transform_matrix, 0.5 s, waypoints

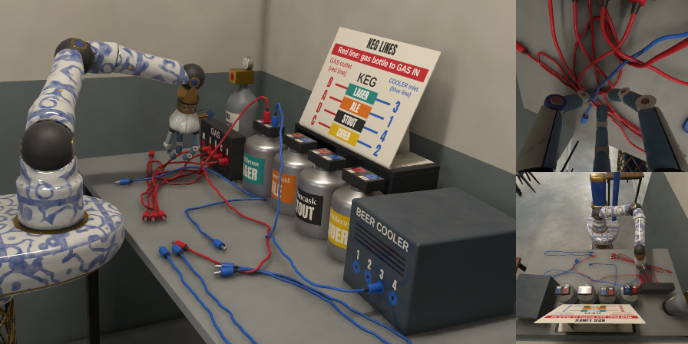R 502 351 859, -2 27 -96, -28 -93 -25, 22, tips 0 -19 147, 16 10 146, -17 9 147. Base. Camera -202 -1406 1478, 46 83 -33, 88 -46 6
matrix: 0.960 -0.279 -0.017 0.502 -0.264 -0.927 0.268 0.351 -0.090 -0.253 -0.963 0.859; gripper: 0.022; thumb: 0.000 -0.019 0.147; index: 0.016 0.010 0.146; middle: -0.017 0.009 0.147
base: 0.000 0.000 0.000

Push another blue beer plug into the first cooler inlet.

matrix: 0.960 -0.279 -0.015 0.501 -0.265 -0.926 0.268 0.361 -0.088 -0.253 -0.963 0.812; thumb: 0.000 -0.020 0.146
